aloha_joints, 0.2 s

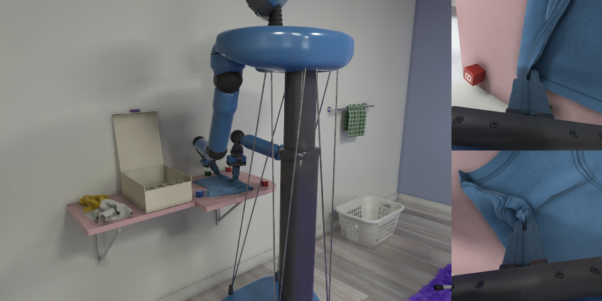R joints -43 -8 118 -4 -107 62, 325 -11 57, 9 0 -100, 34 94 3, 3. L joints -18 22 71 30 -83 17, 553 -51 35, 0 -52 -85, 0 85 -52, 4. Torso joints 704. Base. Camera -958 1027 556, 78 -59 -21, -61 -79 -1
[-0.312, 0.389, 1.240, 0.519, -1.457, 0.293, 0.04, -0.751, -0.131, 2.062, -0.067, -1.859, 1.074, 0.04, 0.704, 0.000, 0.000, 0.000]

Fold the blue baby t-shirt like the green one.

[-0.292, 0.381, 1.222, 0.566, -1.433, 0.256, 0.04, -0.735, -0.102, 1.992, -0.031, -1.859, 1.097, 0.04, 0.704, 0.000, 0.000, 0.000]
